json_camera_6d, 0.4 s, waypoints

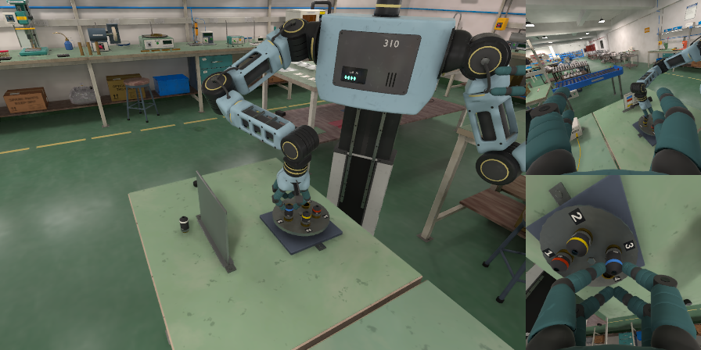R 74 73 853, -5 66 75, -100 3 -9, 18, tips 19 -16 130, 19 18 131, -19 6 127, -19 -6 127. L 449 -152 506, -100 5 1, -1 -37 93, 112, tips 19 66 131, 19 -66 131, -19 -66 131, -19 66 131. Base. Camera 596, 2 -86 -51
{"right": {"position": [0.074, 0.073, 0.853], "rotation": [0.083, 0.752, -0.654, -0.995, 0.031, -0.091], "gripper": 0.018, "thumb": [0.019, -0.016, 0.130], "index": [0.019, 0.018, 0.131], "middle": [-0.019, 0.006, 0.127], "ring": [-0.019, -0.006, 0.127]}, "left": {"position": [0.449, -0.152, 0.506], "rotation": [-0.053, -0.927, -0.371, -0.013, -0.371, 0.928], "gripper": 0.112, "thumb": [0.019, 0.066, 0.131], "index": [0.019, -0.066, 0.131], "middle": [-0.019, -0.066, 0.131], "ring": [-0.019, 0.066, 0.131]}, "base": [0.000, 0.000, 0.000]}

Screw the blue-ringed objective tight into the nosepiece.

{"right": {"position": [0.089, 0.076, 0.849], "rotation": [-0.788, 0.530, -0.314, -0.570, -0.434, 0.698], "gripper": 0.003, "thumb": [0.019, -0.007, 0.127], "index": [0.019, 0.000, 0.124], "middle": [-0.019, 0.001, 0.125], "ring": [-0.019, -0.001, 0.125]}, "left": {"position": [0.449, -0.153, 0.507], "rotation": [-0.053, -0.928, -0.370, -0.013, -0.370, 0.929], "gripper": 0.112, "thumb": [0.019, 0.066, 0.131], "index": [0.019, -0.066, 0.131], "middle": [-0.019, -0.066, 0.131], "ring": [-0.019, 0.066, 0.131]}, "base": [0.000, 0.000, 0.000]}
